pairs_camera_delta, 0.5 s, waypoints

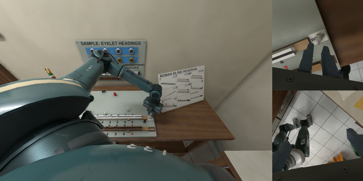R 405 166 2, 0 74 68, 77 43 -47, 110. L 100 158 611, -1 74 68, 81 40 -42, 17. Base. Head 40 43. Camera 614, 0 -73 -68

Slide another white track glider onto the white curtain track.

R: position x=-1 y=+0 z=+0 | L: position x=+4 y=+8 z=+9 rotation rx=+0.2 ry=+0.7 rz=+0.4 | base forward=+0 left=+0 turn_left=+0.0 | head pan=-0.1 tilt=+0.0
